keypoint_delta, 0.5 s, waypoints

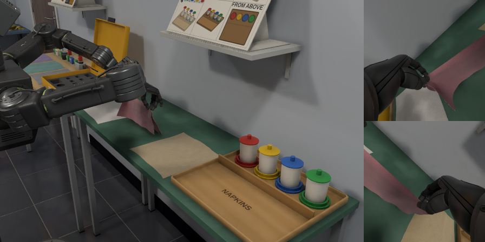R -130 513 1287, 0 100 0, 81 0 59, 0, tips 14 33 104, 18 45 104, 7 42 106, -10 39 103, -23 71 92. L -240 514 1446, 0 100 0, -81 0 -58, 0, tips 16 -44 101, 17 -53 105, 4 -35 102, -10 -43 103, -23 -45 92. Base. Camera 645, 0 41 91, 100 0 0

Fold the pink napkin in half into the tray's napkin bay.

R500462500500501500500501500t502526487i498488495m498491495r500501500l499500500 L500462500t500482488i500512495m500501499r500500500l500500500 B500500500
